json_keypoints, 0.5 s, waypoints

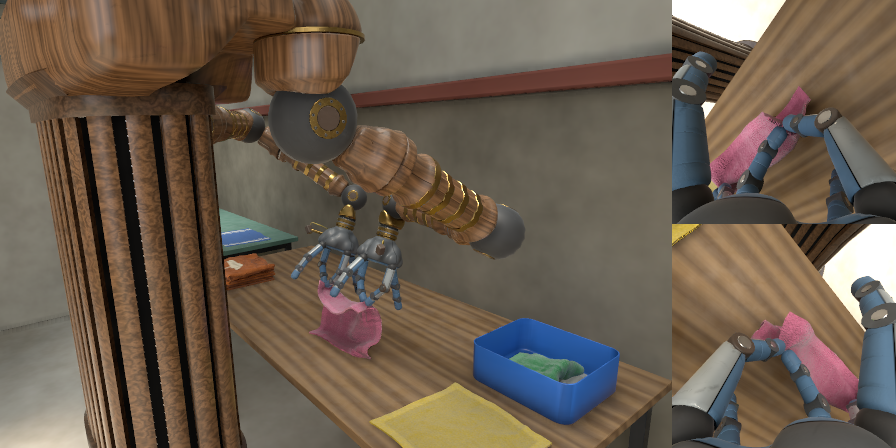R 487 89 168, -42 2 -91, 9 100 -1, 1, tips 0 -11 176, 115 0 177, -1 9 175, -129 0 171. L 494 277 166, -43 2 -90, 13 99 -4, 0, tips 0 12 175, 116 0 177, -1 -8 173, -129 0 171. Base. Camera -314 -770 649, 62 76 -22, 77 -64 -4
{"right": {"points": [537.5, 85.8, 276.7, 486.0, 78.3, 168.1, 487.7, 99.0, 167.8], "thumb": [0.0, -11.1, 175.9], "index": [115.4, 0.0, 177.0], "middle": [-1.1, 9.3, 175.2], "ring": [-129.3, 0.0, 170.9]}, "left": {"points": [545.5, 274.8, 274.7, 495.4, 287.2, 165.9, 492.9, 267.4, 166.7], "thumb": [0.0, 11.7, 175.3], "index": [115.6, 0.3, 176.8], "middle": [-0.6, -7.9, 172.9], "ring": [-128.9, -0.1, 171.2]}, "base": [0.0, 0.0, 0.000]}

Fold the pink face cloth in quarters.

{"right": {"points": [558.3, 81.4, 263.7, 507.2, 74.5, 154.9, 508.9, 94.4, 154.6], "thumb": [0.0, 2.3, 167.4], "index": [115.1, 0.0, 177.1], "middle": [0.1, -11.1, 160.9], "ring": [-130.0, 0.0, 170.7]}, "left": {"points": [566.3, 271.3, 262.2, 516.8, 283.7, 153.2, 514.2, 263.9, 153.9], "thumb": [0.0, -1.0, 167.1], "index": [115.3, 0.3, 176.9], "middle": [-0.3, 7.3, 162.2], "ring": [-129.6, -0.1, 170.4]}}
